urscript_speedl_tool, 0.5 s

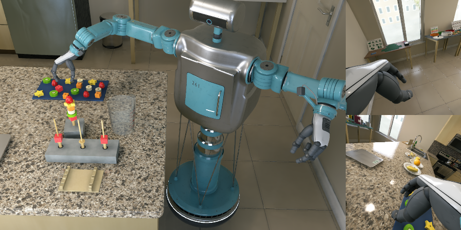R -474 843 1317, -1 96 -27, -100 0 4, 51, tips 15 14 124, 21 80 126, 4 80 125. L 398 700 712, -50 87 -6, -12 0 99, 14, tips 15 -27 124, 15 -67 125, 7 -44 74. Base. Camera 991, 2 62 79, 100 -4 0

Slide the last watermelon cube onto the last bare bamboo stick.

speedl(in_tool([-0.158, 0.105, 0.065, -0.18, 0.00, 0.66]), a=5) # right
rq_move(120) # right
set_thumb([0.000, 0.000, 0.000]) # right
set_index([0.000, 0.000, 0.000]) # right
set_middle([0.000, 0.000, 0.000]) # right
speedl(in_tool([0.000, 0.000, 0.000, 0.00, 0.00, 0.00]), a=5) # left
rq_move(217) # left
set_thumb([0.000, 0.000, 0.000]) # left
set_index([0.000, 0.000, 0.000]) # left
set_middle([0.000, 0.000, 0.000]) # left
set_base([0.000, 0.000, 0.000])
